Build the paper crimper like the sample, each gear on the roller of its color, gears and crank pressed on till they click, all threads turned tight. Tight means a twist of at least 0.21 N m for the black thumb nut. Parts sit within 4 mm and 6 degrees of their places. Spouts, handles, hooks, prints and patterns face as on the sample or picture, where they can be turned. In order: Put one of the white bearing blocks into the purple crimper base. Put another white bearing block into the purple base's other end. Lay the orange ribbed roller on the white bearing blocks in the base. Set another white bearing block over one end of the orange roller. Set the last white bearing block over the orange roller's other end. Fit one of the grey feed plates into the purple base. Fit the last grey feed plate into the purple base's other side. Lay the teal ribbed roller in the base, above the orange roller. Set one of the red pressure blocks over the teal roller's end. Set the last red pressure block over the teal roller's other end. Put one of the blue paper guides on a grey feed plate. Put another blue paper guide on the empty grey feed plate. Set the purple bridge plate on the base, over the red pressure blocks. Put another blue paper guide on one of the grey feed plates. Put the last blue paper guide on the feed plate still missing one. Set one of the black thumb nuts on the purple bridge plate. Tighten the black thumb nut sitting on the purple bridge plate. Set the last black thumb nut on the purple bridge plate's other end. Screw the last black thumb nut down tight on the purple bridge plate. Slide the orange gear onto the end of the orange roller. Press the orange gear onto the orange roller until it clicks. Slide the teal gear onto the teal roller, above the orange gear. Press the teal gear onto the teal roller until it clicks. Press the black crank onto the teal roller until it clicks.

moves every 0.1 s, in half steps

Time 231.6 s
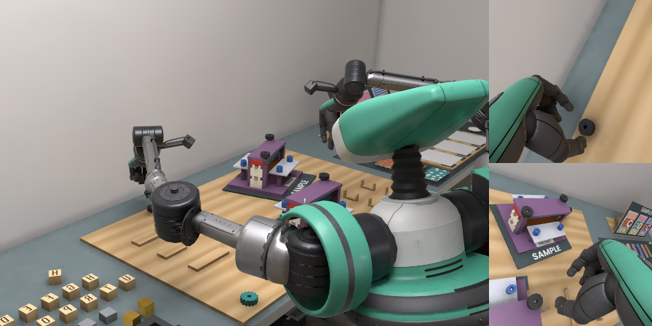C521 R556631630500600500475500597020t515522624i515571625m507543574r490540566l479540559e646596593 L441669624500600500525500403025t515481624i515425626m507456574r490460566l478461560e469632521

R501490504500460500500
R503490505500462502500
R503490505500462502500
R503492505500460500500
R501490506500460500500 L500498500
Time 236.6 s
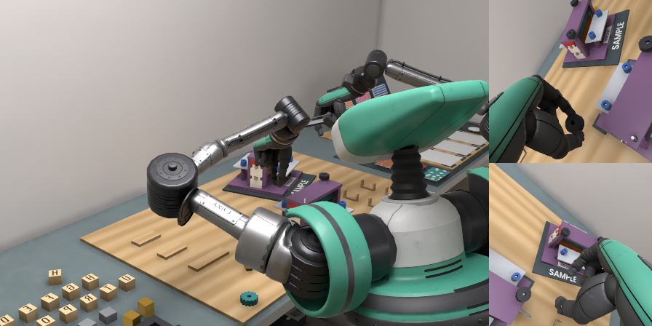C521 R557627633500600500420500560020t515522624i515571625m507543574r490540566l479540559e654605595 L524644594499600501534502406011t515472624i515437625m507455563r490457556l478458551e468615514

L591478467
L574496474498498498500
L557520480
L532534489
L511534496500500500500
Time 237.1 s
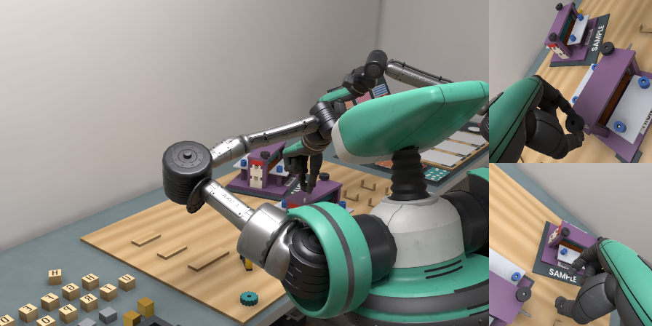C521 R557627633500600500420500560020t515522624i515571625m507543574r490540566l479540559e654605595 L538646589500600500535500406011t515472624i515437625m507455563r490457556l478458551e474612522

L500520500
hold
hold
L500500500
L500504502
L498508502500500502500
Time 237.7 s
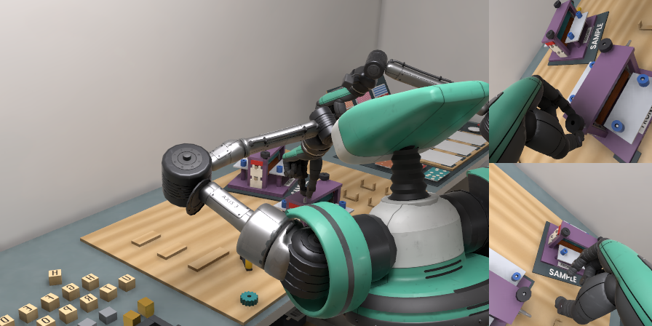C521 R557627633500600500420500560020t515522624i515571625m507543574r490540566l479540559e654605595 L538649590500600501535501406011t515472624i515437625m507455563r490457556l478458551e474614522

L498510502
L500510502
L500510502
L500510500
L500510498
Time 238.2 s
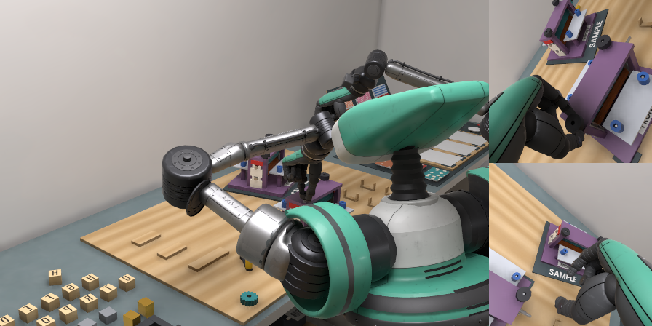C521 R557627633500600500420500560020t515522624i515571625m507543574r490540566l479540559e654605595 L538651590499600501535501406011t515472624i515437625m507455563r490457556l478458551e474615523

L500510500
L500508500
L500504500
L500500500
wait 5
L500500500500504500500t502487497i502512497
